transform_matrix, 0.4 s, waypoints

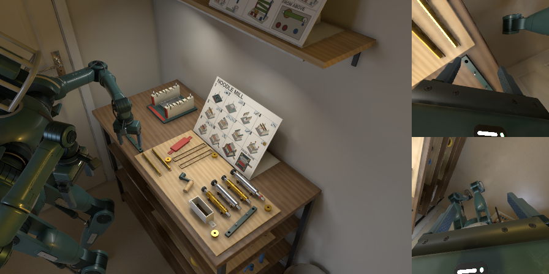R 281 -266 1114, -1 0 -100, -26 -97 0, 110. L 361 209 862, 0 0 -100, -96 27 0, 79. Base. Camera 576 -932 1854, 9 75 -65, 99 -12 0
right matrix: 0.966 -0.257 -0.006 0.281 -0.257 -0.966 0.002 -0.266 -0.006 0.000 -1.000 1.114; gripper: 0.110
left matrix: -0.271 -0.963 0.002 0.361 -0.963 0.271 -0.003 0.209 0.002 -0.002 -1.000 0.862; gripper: 0.079
base: 0.000 0.000 0.000

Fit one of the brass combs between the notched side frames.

left matrix: -0.272 -0.962 0.001 0.361 -0.962 0.272 -0.003 0.209 0.003 -0.002 -1.000 0.862
base: 0.050 -0.020 0.003
